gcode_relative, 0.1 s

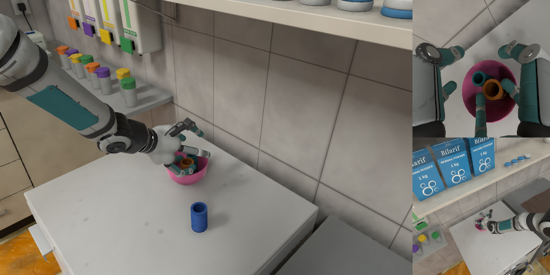R 825 -252 951, 67 -45 -59, -49 33 -80, 77, tips 0 -53 147, 51 -17 147, 27 34 146, -26 34 147, -51 -16 147. Camera 201 -461 1437, 80 21 -56, 25 -97 -1

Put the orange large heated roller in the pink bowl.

G91 G1 X0.0 Y0.0 Z0.0 A0.0 B0.0 C0.0 S82.9
M100 (middle) 0.6 1.7 0.0
M100 (ring) -0.1 1.1 0.0
